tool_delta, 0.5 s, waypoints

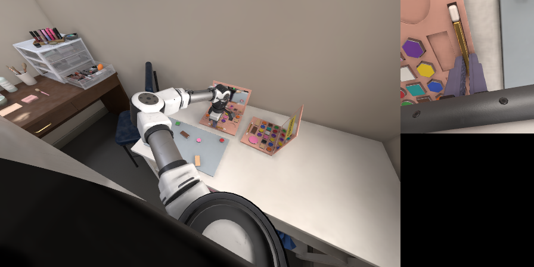R 88 593 542, -4 100 3, -44 1 -90, 7. Base. Camera 622, 0 78 62, 100 0 0

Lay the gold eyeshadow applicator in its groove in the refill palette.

R502500503500504500499 B500500500
